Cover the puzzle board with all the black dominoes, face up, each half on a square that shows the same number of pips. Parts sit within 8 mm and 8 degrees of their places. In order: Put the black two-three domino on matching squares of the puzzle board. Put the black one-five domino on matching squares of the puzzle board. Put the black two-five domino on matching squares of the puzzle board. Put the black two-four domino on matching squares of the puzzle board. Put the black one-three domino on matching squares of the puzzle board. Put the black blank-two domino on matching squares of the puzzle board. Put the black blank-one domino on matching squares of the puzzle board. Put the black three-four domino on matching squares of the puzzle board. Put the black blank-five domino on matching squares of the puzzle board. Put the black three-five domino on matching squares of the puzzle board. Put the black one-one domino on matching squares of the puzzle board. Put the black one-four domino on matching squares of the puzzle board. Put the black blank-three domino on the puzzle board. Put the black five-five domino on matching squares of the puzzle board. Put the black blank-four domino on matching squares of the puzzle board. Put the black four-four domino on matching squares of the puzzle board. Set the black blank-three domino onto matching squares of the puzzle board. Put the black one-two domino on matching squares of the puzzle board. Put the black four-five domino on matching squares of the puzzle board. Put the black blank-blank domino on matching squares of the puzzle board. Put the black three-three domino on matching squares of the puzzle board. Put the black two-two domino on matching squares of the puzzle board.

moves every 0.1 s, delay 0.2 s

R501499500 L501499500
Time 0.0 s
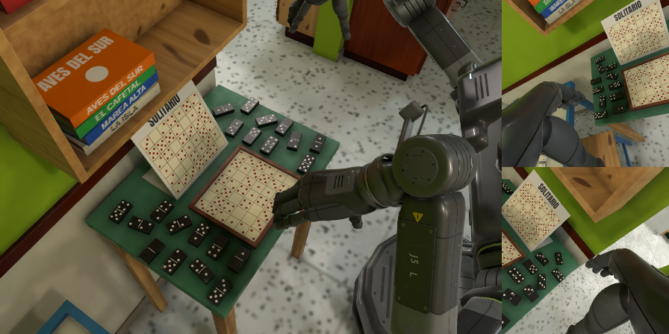C556 R539646435500600500403500523096t515488623i521606624m504606625r487607622l472604602e597653474 L530646324500600500597500477096t515512623i521394624m504394625r487393622l472396602e559650259

hold
Li501500500r500511501l500502501
Li502500500m501500500r500542494l502524507
Li502500500m502500500r502563467l506554496
Lr503550448l507561468
Ll505538455
Ll501510465
Ll500499487
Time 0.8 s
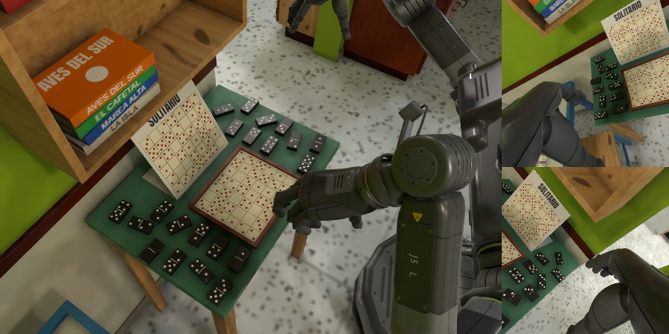C556 R539646436500600500403500523096t515488623i521606624m504606625r487607622l472604602e597653474 L530646324500600500597500477096t515512623i523394624m506394625r489457590l477451597e559650260

Lr500499495l501500495
Ll501499497
Ri501500500r500489501l500498501 Lr500500498l501500498
Ri502500500m501500500r500458494l502476507 Lr500500499l500500499
Ri502500500m502500500r502437467l506446496 Ll500500499
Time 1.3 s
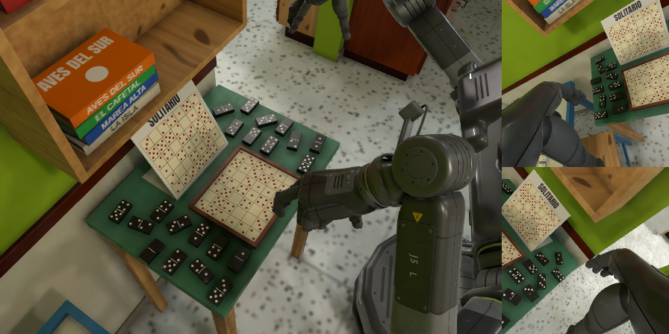C556 R539646435500600500403500523096t515488623i521606624m504606625r487607622l472604602e597653474 L530646324500600500597500477096t515512623i523394624m506394625r490460567l479462561e559650260

Rr503450448l507440468
Rl505462455
Rl501489465
Rl500500486
Rr500501495l500501494
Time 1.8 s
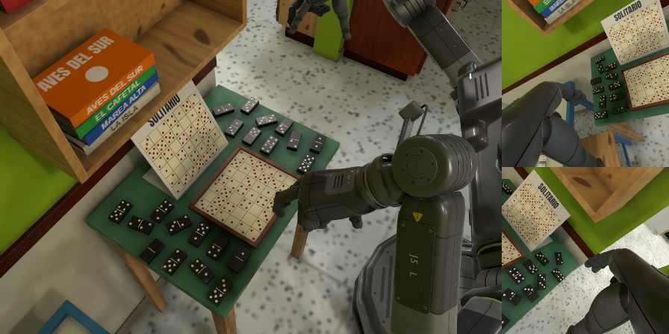C556 R539646435500600500403500523096t515488623i523606624m506606625r490539575l479538576e597653474 L530646324500600500597500477096t515512623i523394624m506394625r490460566l479461560e559650260

hold
R502499500 B501501500
R504499500 B502501499
R504499500 B503502499
R505499501 B504503499
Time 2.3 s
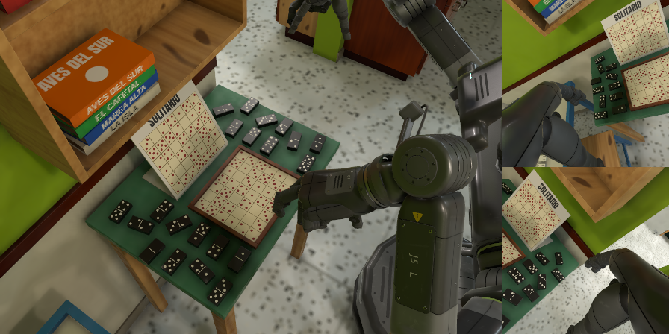C556 R539646435500600500403500523096t515488623i523606624m506606625r490540566l478539560e597653474 L530646324500600500597500477096t515512623i523394624m506394625r490460566l479461560e559650259

R506499501 B505504498
R507498500500499500500 B506504497
R507499500e505499503 B507505497
R508499501e507498504 B508506498
R509499501500499500500 B509506497
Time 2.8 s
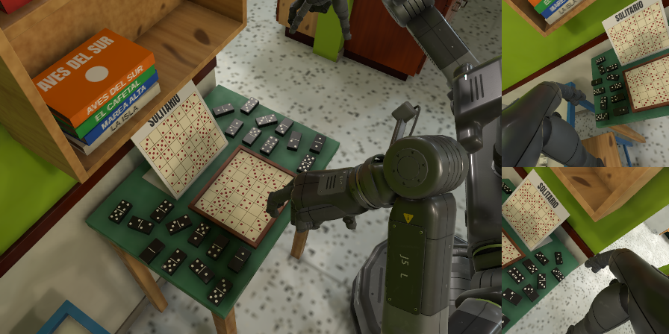C556 R539646436500600500403500523096t515488623i523606624m506606625r490540566l478539560e597653474 L527646323500600500597500477096t515512623i523394624m506394625r490460566l479461560e555650259

R510498501 B510507497
R511499501 B511507496
R512499501500499500500e508500505 B512508496
R512499501e510498505 B512508496
R512499502e509500505 B512509496
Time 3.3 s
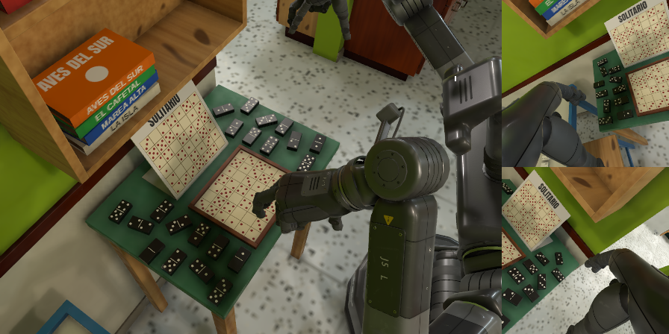C556 R539646435500600500403500523096t515488623i523606624m506606625r490540566l478539560e596653475 L521646323500600500597500476096t515512623i523394624m506394625r490460566l479461560e549649258

R513498502500499500500e509500505 B513509495
R513498502e509500505 B513509495
R514499502500499500500e510500505 B514509495
R515500502500499500500e510501505 B514510495
R514499502e510501505 B514510495
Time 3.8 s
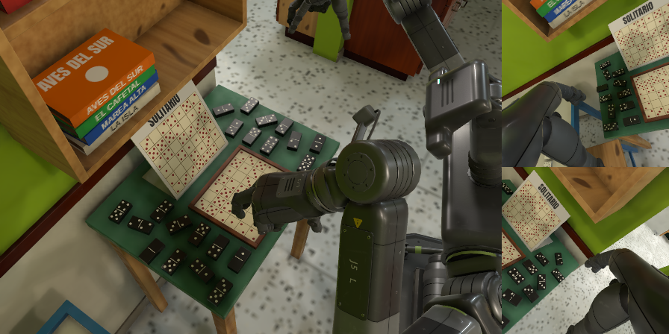C556 R538646435500600500403500523096t515488623i523606624m506606625r490540566l478539560e596652475 L513646322500600500597500474096t515512623i523394624m506394625r490460566l479461560e540649257

R513498501500499500500e509500504 B514510495
R515498501500499500500e510500504 B515510495
R515499502500499500500e512501505 B515510495
R514499502 B515510495
R514499502500499500500 B514510495
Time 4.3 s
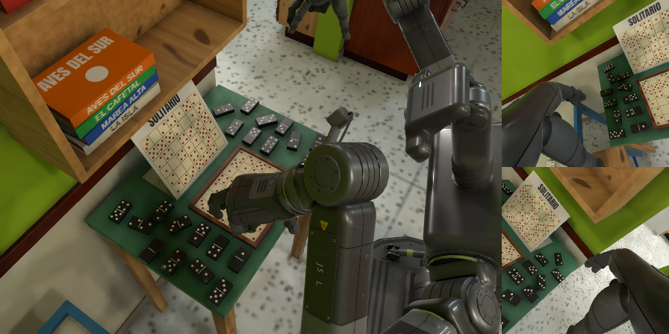C556 R539646435500600500403500523096t515488623i523606624m506606625r490540566l478539560e595652476 L504646322500600500596500472096t515512623i523394624m506394625r490460566l479461560e530650256

R515498502500498500500 B514510495
R514499501e511501504 B513510495
R513499501e512499503 B513509495
R513499501500499500500e511500503 B513509495
R512499502e509502503 B513509496
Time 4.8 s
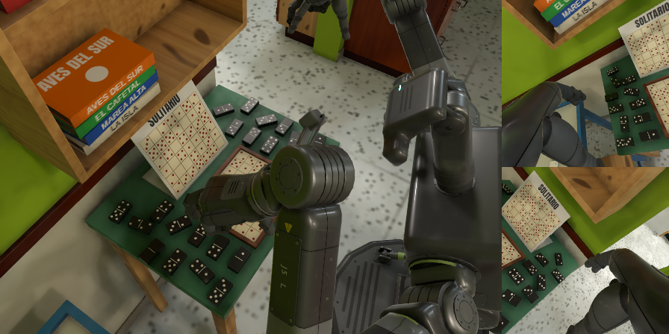C556 R538646435500600500403500522096t515488623i523606624m506606625r490540566l478539560e594653476 L495646321500600500596500471096t515512623i523394624m506394625r490460566l479461560e520650255

R511499502e508501502 B512508496
R512499501500499500500e508501502 B511508496
R511499501e508501502 B510507496
R511498501e508501502 B510507497
R509499501e505501501 B509506497
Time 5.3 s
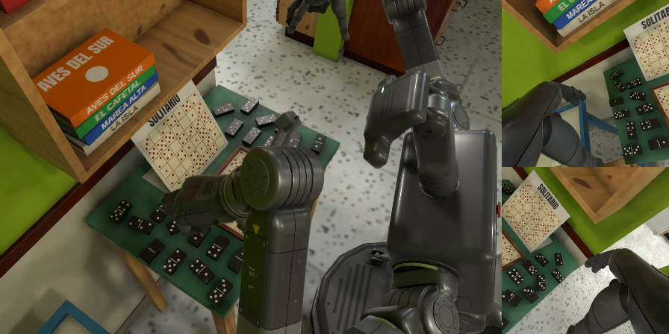C556 R538646435500600500403500523096t515488623i523606624m506606625r490540566l478539560e594653475 L487646321500600500595500469096t515512623i523394624m506394625r490460566l479461560e511650255

R507500501500499499500e505501501 B508506497
R507499500 B507505498
R507498500 B506504498
R506498500 B505503498
R505499501 B504503498
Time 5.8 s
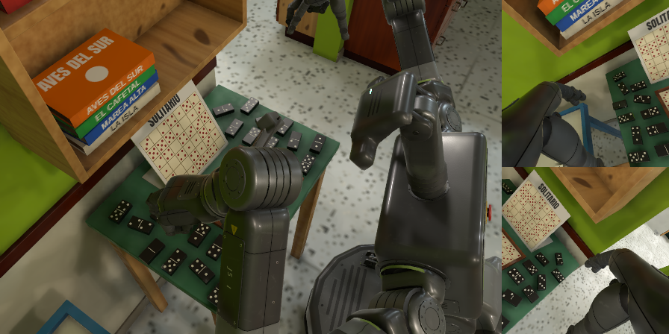C556 R538646435500600500403500522096t515488623i523606624m506606625r490540566l478539560e594653475 L482646321500600500595500468096t515512623i523394624m506394625r490460566l479461560e505650254

R504499500 B503503499
B502502499
R502499499
R502499500
hold
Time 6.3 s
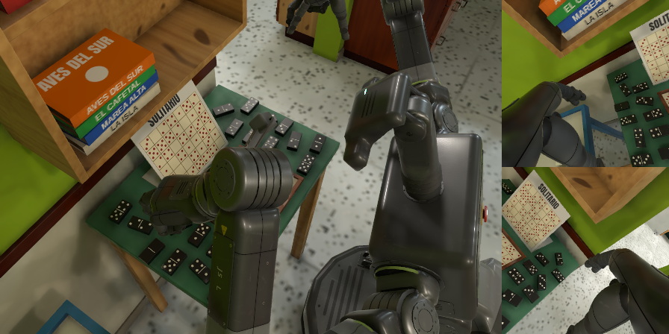C556 R538646435500600500403500523096t515488623i523606624m506606625r490540566l478539560e593653474 L480646321500600500595500467096t515512623i523394624m506394625r490460566l479461560e502650254

hold
hold
R498503494497499500500t500504501i500493501m500496500
R494509487494498499500t500509501i500488501m500491500
R489518475487496497500t500511501i501486501m500488500
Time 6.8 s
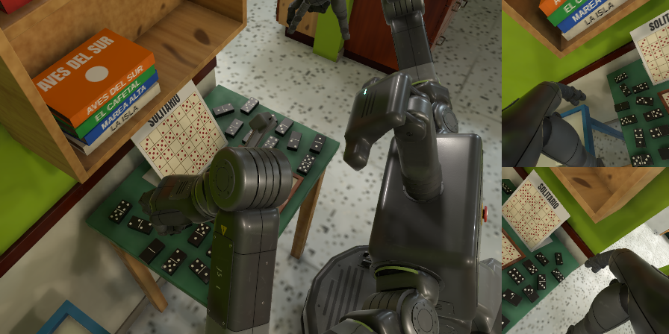C556 R538646435500600500403500523096t515488623i523605624m506606625r490540566l478539560e594653474 L480646321500600500595500467096t515512623i523394624m506394625r490460566l479461560e502650254

R486525463481495495500t500513500i501488500m500488500
R487528453474496492500t500512500i500489500m500488500
R490528447470497490500t500512500i500489500m500488500e491515503
R495524445467498487500t500513500i500489500m500488500
R500519446466500485500t500512500i500490500m500488500
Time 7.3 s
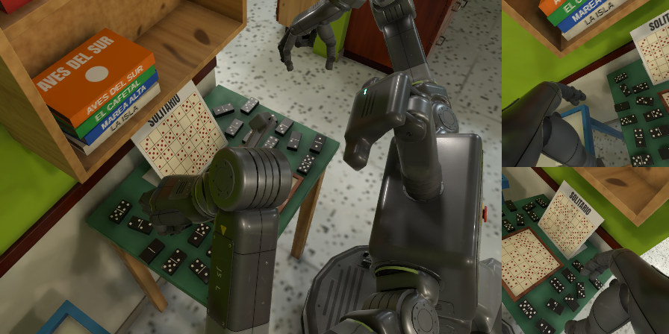C556 R533657417510595470402515514065t515506624i524584626m506588625r490540566l478539560e590658475 L480646321500600500595500467096t515512623i523394624m506394625r490460566l479461560e502650254

R504511449466502483500t500510500i500495500m500493500
R506505452466503481500t500502500i500497500m500495500
R507498456465505478500t500502500m501497500e497515502
R507493460466506476500t500502500i500497500
R506487466467507474500t500510499i499494499m500495499r500500497l501501498
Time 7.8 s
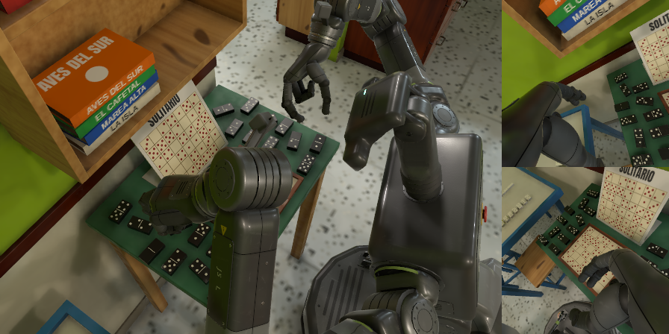C556 R534663389532556424412547497040t515519624i524573626m506574625r490540566l478539560e585667477 L480646321500600500595500467096t515512623i523394624m506394625r490460566l479461560e502650254

R504484470467507471500t500502500i500499500m500499500r500500499l500501500
R499481477468508469500t500499500i500502500r500500501
R496479481469509468500l500500501e500512501
R492478488471509467500m500501500r500500501e501510501
R489477492471509465500t500499500e501510501
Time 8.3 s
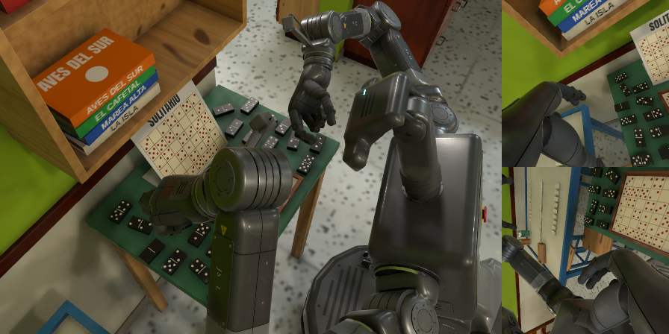C556 R535653373532489406442576471034t515523624i524571625m506571625r490540566l478540560e584674477 L480646321500600500595500467096t515512623i523394624m506394625r490460566l479461560e502650254

R483480498471509464500e500512501
R479482502472508464500e499510500
R477486506473508464500
R475489508474508463500
R472494512474508462500
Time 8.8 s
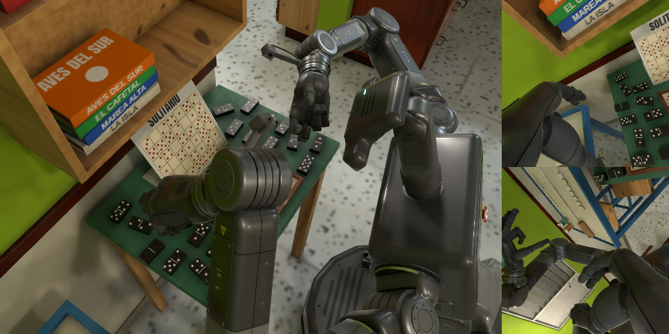C556 R526641372493436424486577437036t515522624i524572625m506572625r490540566l479539560e584679478 L480646321500600500595500467096t515512623i523394624m506394625r490460566l479461560e502650254

R470498514474508462500
R470503517475507463500
R470508518475507463500
R470514519474508462500
R472518519475509462500
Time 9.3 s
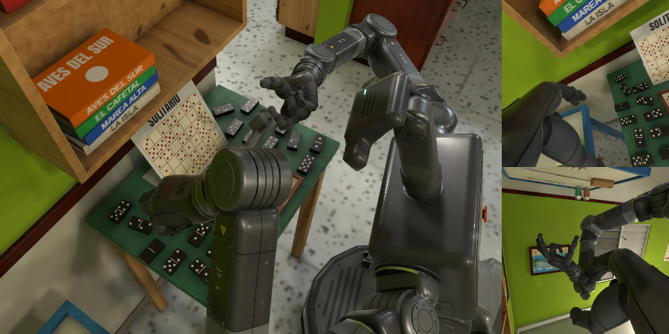C556 R508640380437433459516540410036t515522624i524572625m506572625r490540566l479539560e584684478 L480646321500600500595500467096t515512623i523394624m506394625r490460566l479461560e502650254

R474522520475509463500
R477525521476509464500
R480529520476510465500
R484531520476511466500
R488534519476512465500
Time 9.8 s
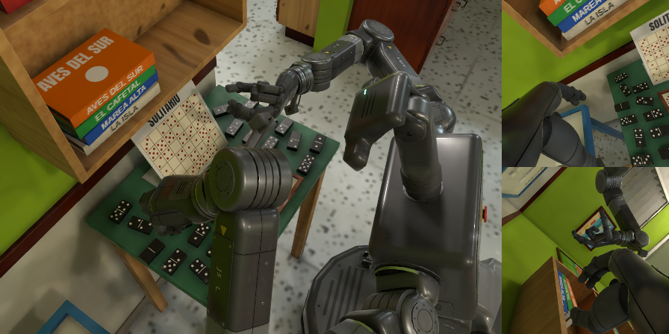C556 R493653392403479492511487401036t515522624i524572625m506572625r490540566l479539560e583688477 L480646321500600500595500467096t515512623i523394624m506394625r490460566l479461560e502650254

R492534519477512466500
R496534518477513467500
R500535518478515468500
R504533516479516469500
R508532516480517469500
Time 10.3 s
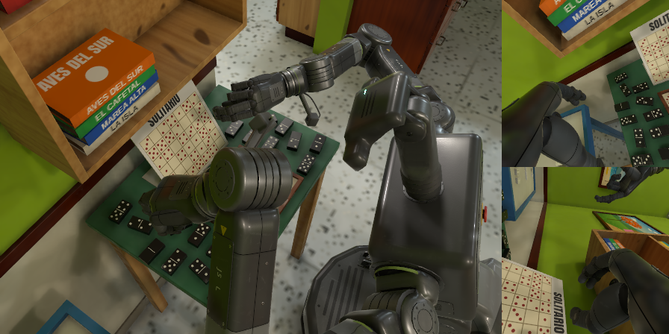C556 R487673402408539510471453417036t515522624i524572625m506572625r490540566l479539560e583690477 L480646321500600500595500467096t515512623i523394624m506394625r490460566l479461560e502650254

R512529515481517470500
R516527515482519471500
R519524515484520472500
R521520514486520473500
R524517513487521474500
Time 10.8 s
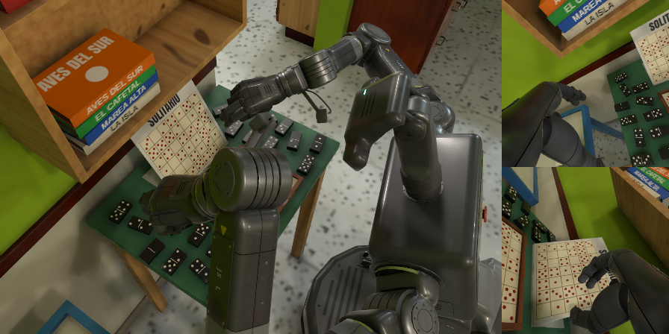C556 R494691410446583511425458450036t515522624i524572625m506572625r490540566l479539560e582690477 L480646321500600500595500467096t515512623i523394624m506394625r490460566l479461560e502650254

R527513513488521475500
R526508512490520478500
R524505511492518481500
R519502507495514486500
R513500504498509491500
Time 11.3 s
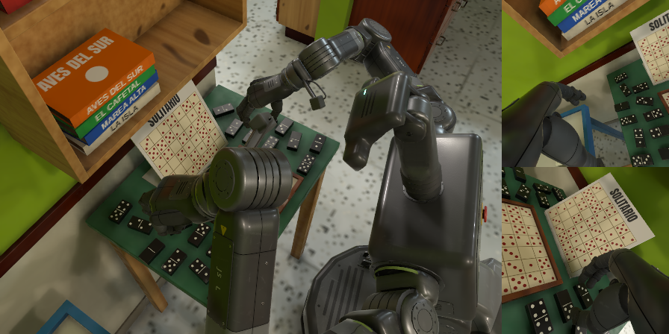C556 R508700417488599503401489488036t515522624i524572625m506572625r490540566l479539560e581687477 L480646321500600500595500467096t515512623i523394624m506394625r490460566l479461560e502650254

hold
R502499500
hold
R501499500500500500500
hold
R499499504500501500500t500498500i500501500m500502500 L503501499500502500500t500495501i500509501m500506500
R496500512500503500500 L507505498500506500500t500489501i500514501m500511500e505502490
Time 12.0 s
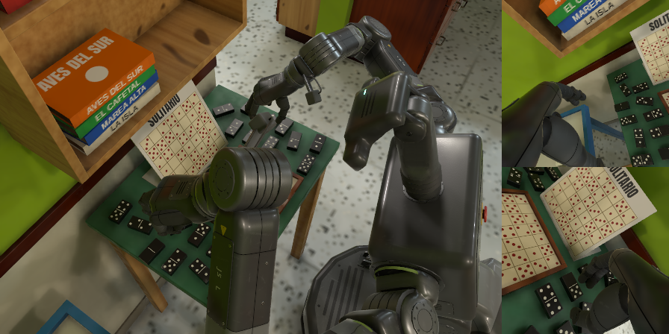C556 R513700419500600500400500499036t515522624i524572625m506572625r490540566l479539560e580685477 L480646321500600500595500467096t515512623i523394624m506394625r490460566l479461560e502650254

R490502527500508500500i500501500 L513512497500514500500t500489501i501514500m500512500e511505479
R484504544500514500500 L519521495500523500500t500488500i501504500m500512500e515512470
R479506556500518500500e514502503 L522530496500531500500t500495500i500504500m500505500
R477506560500518500500e511501502 L521535498501536500500t500495500m500505500
R480505552500516500500e505501501 L518537502501539500500t500493501i500507500r500500499l500500499
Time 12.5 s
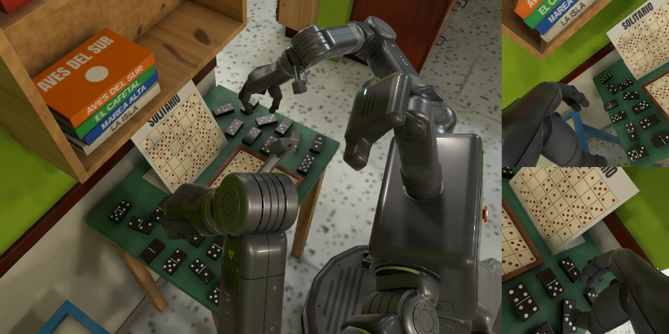C556 R507702432500600500401500513039t515520624i524573625m507574625r490540566l479539560e584686478 L485653320500600499584500446074t515498624i524409625m506409625r490460566l479461560e506652247

R486504537501511500500 L513538505500540500500t500498500i500501500r499500500l500499500
R493501520501506501500 L506538509500540500500l500500501
L501538513500541499500r500500501l500500501
L495538517500541499500
L489538521501540499500
